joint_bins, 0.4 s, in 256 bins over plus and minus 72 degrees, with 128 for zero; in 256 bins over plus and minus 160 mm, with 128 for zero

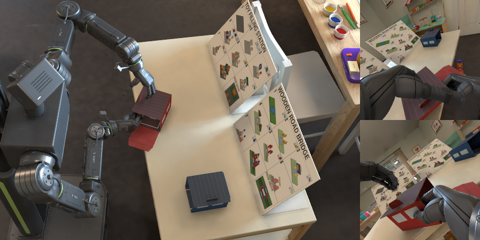R joints 24 -2 -85 100 -52 -64 157, 369 239 53, 41 90 -16, 91 -41 2, 0, tips 12 33 104, 19 46 105, 5 46 106, -9 36 47, -18 35 43. L joints 112 93 -111 133 92 -55 18, 385 270 137, -14 -18 -97, -90 44 4, 63, tips 67 11 87, 18 -65 105, 3 -65 105, -11 -66 102, -23 -68 92. Torso joints 600. Base. Camera 437 -871 1680, 6 55 -83, 100 0 7

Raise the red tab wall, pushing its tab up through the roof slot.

128 130 128 130 128 128 128 63 128 117 128 128 138 128 128 138 128 128 127 131 128 128 129 128 128 128 128 128 128 128 150 108 115 130 128 128 128 128 128 128 128 128 128 128 128 128 128 128 128 128
